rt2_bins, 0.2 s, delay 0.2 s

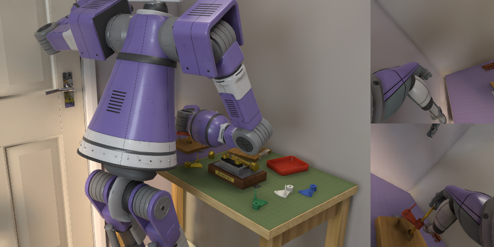R 409 107 893, 64 18 -75, 65 39 65, 46, tips 15 16 125, 24 77 125, 7 77 125, -10 40 66. L 423 399 1178, 0 0 -100, -100 0 0, 96, tips 15 12 123, 21 -106 124, 4 -106 125, -13 -107 122. Base. Camera -917 -731 1420, 79 52 -32, 55 -83 1

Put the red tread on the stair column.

0 128 129 132 125 149 147 134 128 128 128 128 128 128 128 128 128 128 128 128 128 128 128 128 128 128 0 128 128 128 128 128 128 128 128 128 128 128 128 128 128 128
